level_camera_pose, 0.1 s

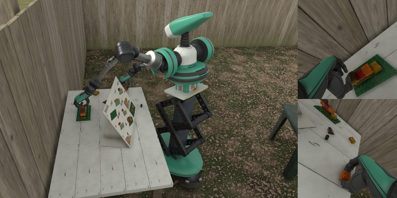R -157 981 1618, -1 100 0, -98 -1 -18, 26, tips 15 23 124, 23 63 125, 6 64 125, -10 43 56, -22 42 51. L -409 912 1228, 0 100 -1, 98 0 18, 4, tips 18 -33 107, 18 -61 108, 6 -44 75, -10 -40 66, -22 -39 60. Base. Camera 1001, 3 55 83, 100 -5 0
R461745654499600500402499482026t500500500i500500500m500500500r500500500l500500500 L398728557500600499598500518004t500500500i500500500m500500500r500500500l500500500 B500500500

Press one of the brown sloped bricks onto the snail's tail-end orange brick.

R461746655499600500402499482011t504531490i498480492m500489495 L398730557500600499598500518000t500495498i500504498m500500499r499500500l501500499
